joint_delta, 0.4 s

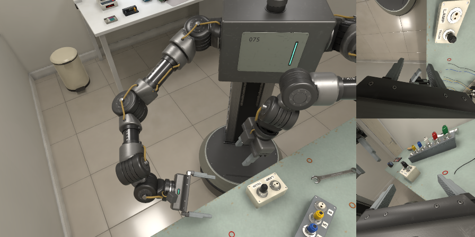R joints 65 40 -69 66 -58 51 -130, 587 -183 91, -7 96 -26, 93 -3 -37, 110. L joints 105 2 -92 96 -68 12 -63, 471 -85 186, 2 -32 -95, 95 30 -8, 60. Torso joints 675. Base. Camera 911 -179 885, -62 -15 -77, -14 99 -8

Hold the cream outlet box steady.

R588370280356529676333500 L525477421430479553438494
